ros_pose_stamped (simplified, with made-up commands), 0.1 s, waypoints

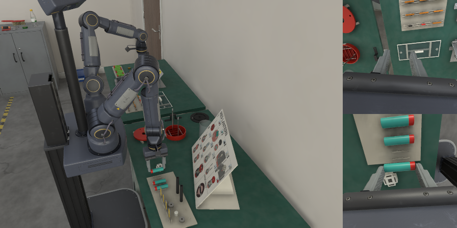R 284 -264 63, 0 -6 -100, -100 0 0, 64. L 380 372 312, 0 0 -100, 20 98 0, 40. Base. Camera 59 -1211 983, 26 81 -53, 95 -31 -1
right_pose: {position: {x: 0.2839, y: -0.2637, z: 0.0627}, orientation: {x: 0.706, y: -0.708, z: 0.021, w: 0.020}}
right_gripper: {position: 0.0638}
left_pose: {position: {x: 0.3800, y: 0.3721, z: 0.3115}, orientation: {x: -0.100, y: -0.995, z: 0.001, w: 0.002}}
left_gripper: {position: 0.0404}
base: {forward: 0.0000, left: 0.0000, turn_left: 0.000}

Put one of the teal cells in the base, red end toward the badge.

right_pose: {position: {x: 0.3004, y: -0.1887, z: 0.0921}, orientation: {x: 0.705, y: -0.708, z: 0.018, w: 0.019}}
right_gripper: {position: 0.0542}
left_pose: {position: {x: 0.3801, y: 0.3715, z: 0.3116}, orientation: {x: -0.100, y: -0.995, z: 0.001, w: 0.002}}
